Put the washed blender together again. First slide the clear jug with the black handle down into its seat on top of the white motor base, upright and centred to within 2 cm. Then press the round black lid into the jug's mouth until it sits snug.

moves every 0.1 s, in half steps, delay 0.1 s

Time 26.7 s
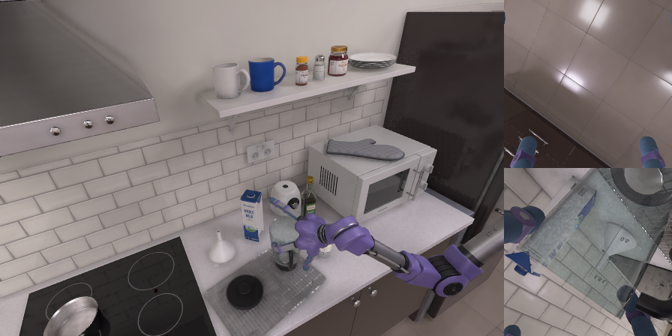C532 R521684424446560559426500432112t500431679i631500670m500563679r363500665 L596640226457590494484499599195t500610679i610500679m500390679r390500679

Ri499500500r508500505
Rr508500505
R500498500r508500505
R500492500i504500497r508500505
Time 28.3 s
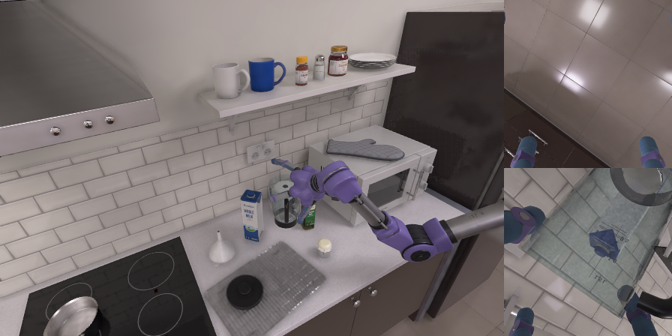C532 R523651451457561566416500445112t500431679i623500675m501563679r384500677 L596640226457590494484499599195t500610679i610500679m500390679r390500679

R503460604500522500500
R504468606500520500500
R503474608500520500500
R505482609502518501500
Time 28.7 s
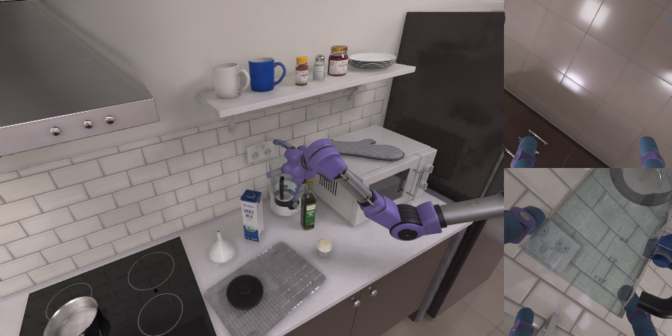C532 R524643477469562572408500461112t500431679i623500675m501563679r384500677 L596640226457590494484499599195t500610679i610500679m500390679r390500679

R505488609502518501500
R507500610500516500500
R507510605500514500500
R511528587502508501500
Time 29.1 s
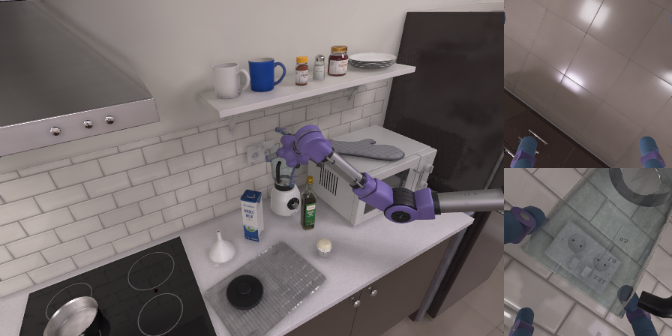C532 R526643500479562575404500473112t500431679i623500675m501563679r384500677 L596640226457590494484499599195t500610679i610500679m500390679r390500679

R512538563502504501500
R509536536502502501500
R506524514
R504512502
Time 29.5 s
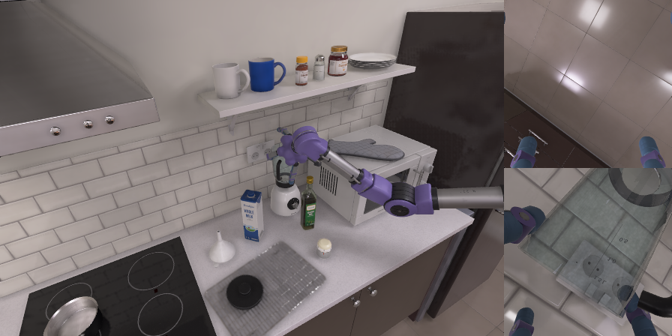C532 R528650510480562576403500475112t500431679i623500675m501563679r384500677 L596640226457590494484499599195t500610679i610500679m500390679r390500679

hold
hold
hold
R501500498i506500496m496461488
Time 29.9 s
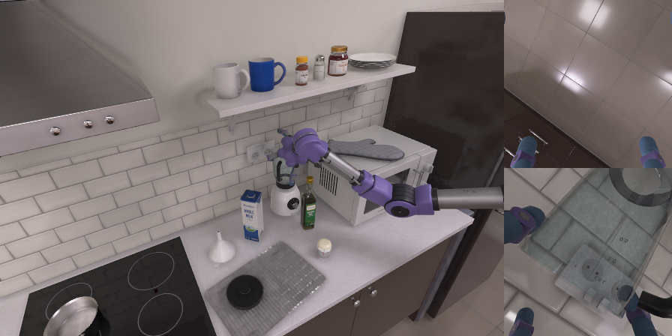C532 R528651510480561576403500475112t500431679i623500675m501563679r384500677 L596640226457590494484499599195t500610679i610500679m500390679r390500679

R501504498
R501508498
R500510500
R500510500
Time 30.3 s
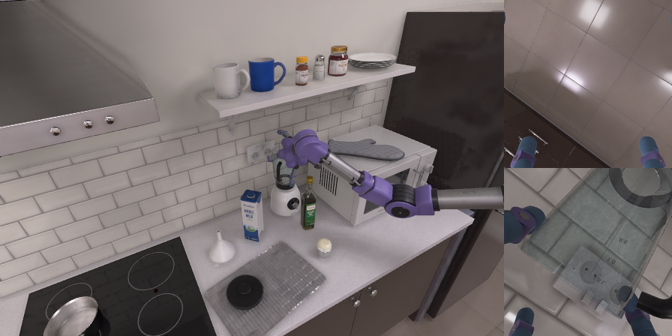C532 R528652510480561576403500475112t500431679i624500674m499563679r384500677 L596640226457590494484499599195t500610679i610500679m500390679r390500679

R501510498
R501508498
R500508500m499461488
R500508500
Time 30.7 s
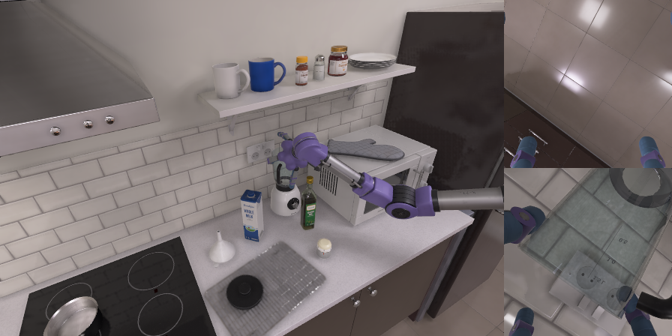C532 R528655510480561576403500475112t500432679i624500674m499563679r384500677 L596640226457590494484499599195t500610679i610500679m500390679r390500679

R501510498
R500498500
hold
R500498500
